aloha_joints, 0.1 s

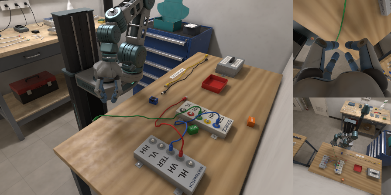R joints -16 98 -29 146 -9 46 16, 296 -190 113, 15 -26 -95, -1 -97 26, 33, tips 0 -26 157, 26 0 157, 0 26 157, -26 0 157. Torso joints 583. Base. Camera 817 -604 583, -49 64 -58, 78 62 2
[-0.282, 1.706, -0.511, 2.556, -0.163, 0.810, 0.272, 0.20, 0.000, -0.026, 0.157, 0.026, 0.000, 0.157, 0.000, 0.026, 0.157, -0.026, 0.000, 0.157, 0.583, 0.000, 0.000, 0.000]

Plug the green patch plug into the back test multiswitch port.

[-0.335, 2.019, -0.390, 2.542, -0.218, 0.703, 0.242, 0.20, 0.000, -0.025, 0.157, 0.026, 0.000, 0.157, 0.000, 0.026, 0.157, -0.026, 0.000, 0.157, 0.583, 0.000, 0.000, 0.000]
